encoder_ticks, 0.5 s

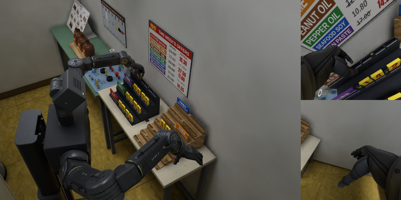R joints -29 134 41 109 97 -56 53, 528 -226 406, 0 0 -100, 100 0 0, 81, tips 13 -10 103, 18 89 104, 3 90 105, -11 90 102, -24 88 86. L joints 99 96 -101 87 84 -50 15, 458 604 234, 5 -6 -100, -93 -35 -3, 11, tips 13 -23 105, 13 -56 105, 5 -37 62, -9 -34 56, -18 -33 50. Torso joints 742. Base. Camera 251 -849 1344, 14 73 -67, 98 -19 0
1722,3572,2513,3290,3157,1413,2656,81,13,-10,103,18,89,104,3,90,105,-11,90,102,-24,88,86,3174,3137,903,3036,3002,1482,2224,11,13,-23,105,13,-56,105,5,-37,62,-9,-34,56,-18,-33,50,742,0,0,2048

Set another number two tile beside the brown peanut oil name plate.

1721,3572,2513,3290,3157,1414,2657,81,13,-10,103,18,89,104,3,90,105,-11,90,102,-24,88,86,3100,3102,901,3341,2719,1435,2659,11,13,-23,105,12,-55,105,5,-37,62,-9,-34,55,-18,-33,49,742,0,0,2048
